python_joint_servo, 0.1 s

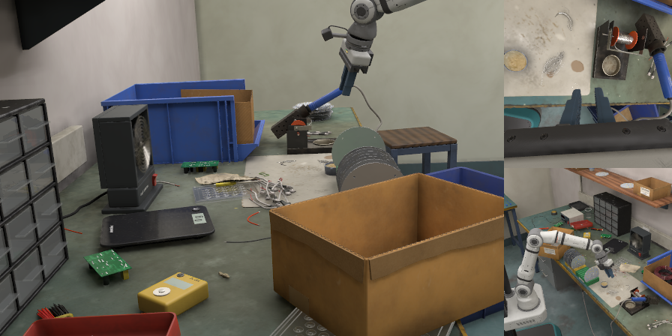R joints 17 15 93 -8 51 -43, 612 -195 960, 32 -21 -92, 45 -83 34, 19. Torso joints 295. Camera 250 1390 1201, 36 -89 -27, -93 -36 -5
arm.servo_j([0.298, 0.261, 1.618, -0.141, 0.892, -0.758])
arm.gripper.move(0.019)
torso.move(0.295)

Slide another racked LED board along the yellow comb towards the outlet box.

arm.servo_j([0.213, 0.217, 1.661, -0.150, 0.969, -0.639])
